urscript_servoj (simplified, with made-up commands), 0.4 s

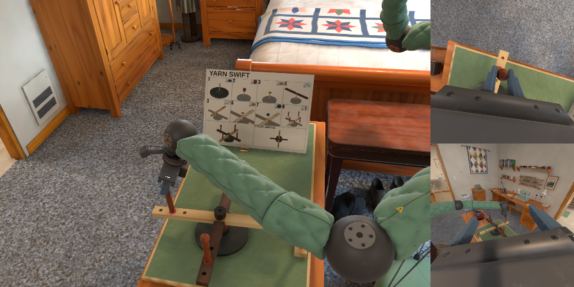R joints 55 35 -21 135 -102 58 -3, 595 -43 667, 37 93 -7, 90 -33 28, 110. L joints 62 57 -62 81 -118 76 43, 918 570 190, 31 12 -94, 36 -93 0, 23. Torso joints 814. Camera 365 1142 964, 42 -66 -62, -86 -50 -6
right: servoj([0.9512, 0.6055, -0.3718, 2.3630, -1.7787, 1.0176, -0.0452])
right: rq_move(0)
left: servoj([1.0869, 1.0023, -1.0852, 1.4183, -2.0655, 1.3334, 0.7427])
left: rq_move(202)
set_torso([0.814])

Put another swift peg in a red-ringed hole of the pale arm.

right: servoj([0.9519, 0.6053, -0.3720, 2.3639, -1.7794, 1.0180, -0.0440])
left: servoj([1.0868, 0.9991, -1.0858, 1.4121, -2.0622, 1.3348, 0.7389])
left: rq_move(233)
